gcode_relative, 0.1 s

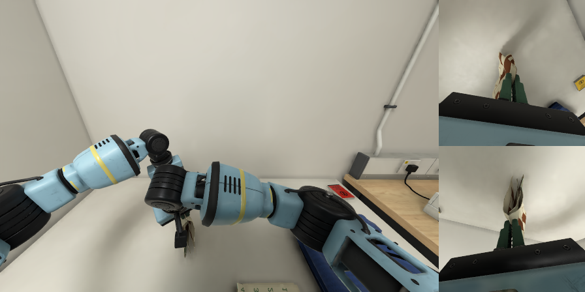R 469 108 1058, 45 3 -89, -46 86 -20, 4. L 593 174 1056, 13 -14 -98, 46 -87 19, 4. Base. Head 0 25. Camera 148 0 1440, 91 0 -42, 0 -100 0

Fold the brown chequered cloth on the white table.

T1 G91 G1 X1.3 Y-3.8 Z0.8 A-1.0 B-0.2 C2.5 S0.0
T2 G91 G1 X-2.5 Y2.2 Z0.4 A-1.2 B0.2 C2.4 S3.8
